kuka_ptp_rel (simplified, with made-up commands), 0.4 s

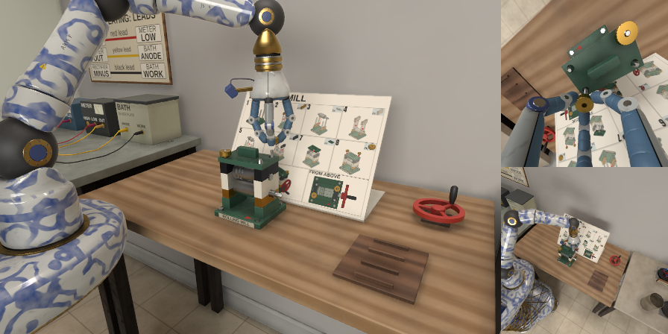R joints -5 35 -59 88 30 73 -85, 455 -285 193, 0 -3 -100, 89 45 -1, 22, tips 0 -19 146, 16 10 146, -17 9 145. Torso joints 473. Base. Camera -169 -658 383, 77 54 -33, 56 -83 -4

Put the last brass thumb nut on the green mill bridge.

PTP_REL {A1 0.24, A2 0.23, A3 0.32, A4 0.42, A5 0.20, A6 -0.61, A7 -0.23}
GRIP(7.2)
SET_index({index_x 0.9, index_y -0.8, index_z 0.6})
